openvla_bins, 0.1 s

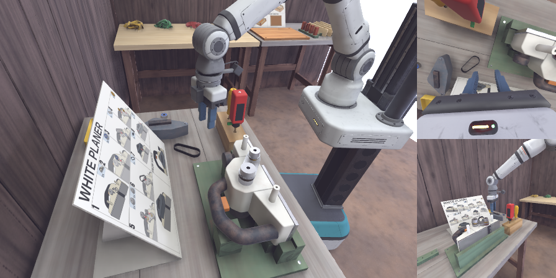R -6 -56 669, -5 78 63, 54 55 -64, 37. Base. Camera 537, 4 -78 -63

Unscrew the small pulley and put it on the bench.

134 127 120 126 155 149 87 128 128 128
